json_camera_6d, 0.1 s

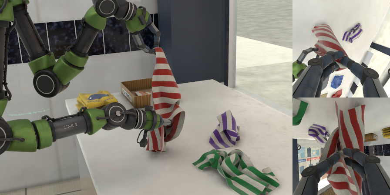R 48 82 1271, 38 9 92, -92 -8 39, 4, tips 0 -11 146, 12 11 147, -12 11 147. L 25 -167 1290, 46 79 41, 77 -58 26, 0, tips 0 7 145, 12 -3 147, -12 -3 147. Base. Camera 644, -5 -95 -30
{"right": {"position": [0.048, 0.082, 1.271], "rotation": [-0.106, 0.993, -0.057, -0.919, -0.076, 0.386], "gripper": 0.004, "thumb": [0.000, -0.011, 0.146], "index": [0.012, 0.011, 0.147], "middle": [-0.012, 0.011, 0.147]}, "left": {"position": [0.025, -0.167, 1.290], "rotation": [-0.447, -0.192, 0.873, 0.768, -0.584, 0.265], "gripper": 0.000, "thumb": [0.000, 0.007, 0.145], "index": [0.012, -0.003, 0.147], "middle": [-0.012, -0.003, 0.147]}, "base": [0.000, 0.000, 0.000]}

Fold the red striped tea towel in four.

{"right": {"position": [0.050, 0.083, 1.271], "rotation": [-0.106, 0.993, -0.056, -0.920, -0.076, 0.386], "gripper": 0.000, "thumb": [0.000, -0.006, 0.146], "index": [0.012, 0.006, 0.147], "middle": [-0.012, 0.006, 0.147]}, "left": {"position": [0.025, -0.167, 1.290], "rotation": [-0.447, -0.192, 0.874, 0.768, -0.584, 0.265], "gripper": 0.000, "thumb": [0.000, -0.018, 0.130], "index": [0.012, 0.016, 0.136], "middle": [-0.012, 0.017, 0.136]}, "base": [0.000, 0.000, 0.000]}
